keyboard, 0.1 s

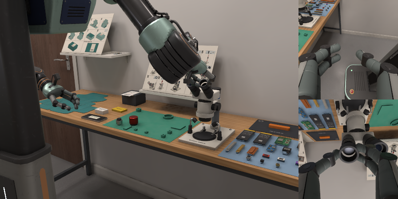R 211 248 1107, 42 71 57, -81 0 59, 28, tips 0 -23 144, 12 22 146, -12 22 146. L -329 326 1104, 77 47 -43, -49 0 -87, 30, tips 0 24 145, 12 -23 146, -12 -23 146. Base. Camera 532, -1 27 96, 100 3 0

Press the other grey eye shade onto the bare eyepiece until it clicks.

R> d1 f3 w2 x15
